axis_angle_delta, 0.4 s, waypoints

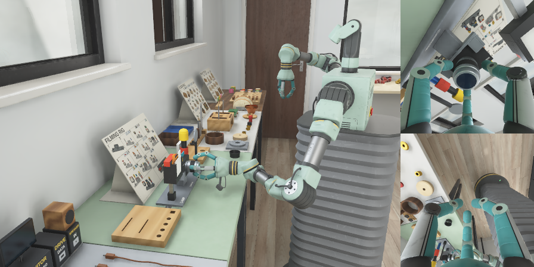R 389 -361 279, 0 0 -100, -86 52 0, 19, tips 0 -18 146, 15 9 147, -15 9 146. L 551 371 96, 95 30 -2, -28 92 28, 62, tips 0 39 146, 33 -20 146, -34 -19 146. Base. Camera -152 1538 670, 48 -83 -30, -87 -49 -2

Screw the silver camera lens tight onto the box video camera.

right position: 0.0 0.0 0.0; gripper: 2.0; thumb: 0.0 0.0 0.0; index: 0.0 0.0 0.0; middle: -0.1 0.0 0.0
left position: 0.0 0.1 0.0; rotation: -0.95 -0.30 0.00 16.1; gripper: 5.3; thumb: 0.0 -0.4 0.0; index: -0.3 0.2 0.0; middle: 0.4 0.2 0.0
base: 0.0 0.0 0.0
